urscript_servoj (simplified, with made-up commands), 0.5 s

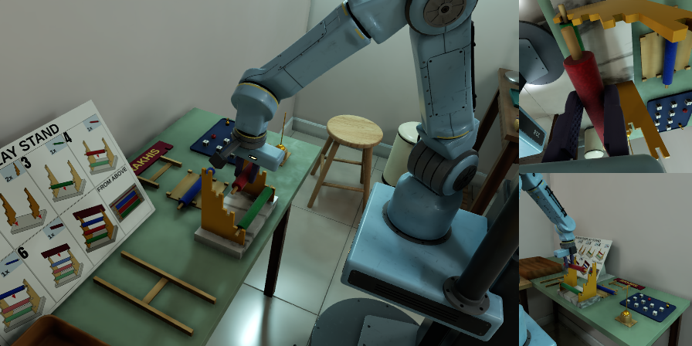R joints -55 24 -32 118 3 42 94, 450 202 180, 13 -3 -99, 99 1 12, 22. Torso joints 495. Base. Camera 174 840 711, 27 -75 -61, -91 -41 9
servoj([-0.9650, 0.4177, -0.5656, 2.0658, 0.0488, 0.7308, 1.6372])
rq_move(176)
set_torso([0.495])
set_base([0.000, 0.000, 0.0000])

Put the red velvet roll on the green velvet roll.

servoj([-0.8709, 0.5045, -0.4719, 2.0953, 0.2093, 0.5885, 1.5861])
rq_move(255)
